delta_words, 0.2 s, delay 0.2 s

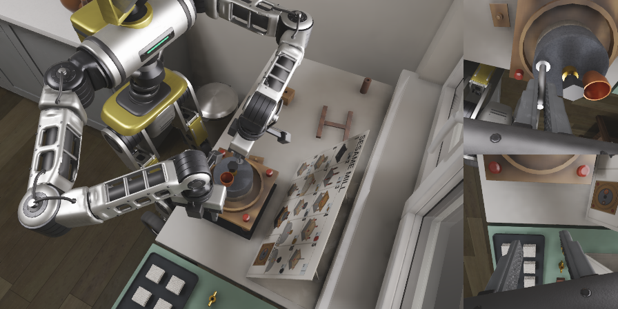R -95 801 341, 0 100 0, 98 0 -21, 46. L -9 813 522, -23 97 11, -44 0 -90, 9. Base. Camera 1033, -3 85 53, 100 3 0

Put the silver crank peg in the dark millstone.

R up 1 L right 0 tipaway 0 open 15 B500500500
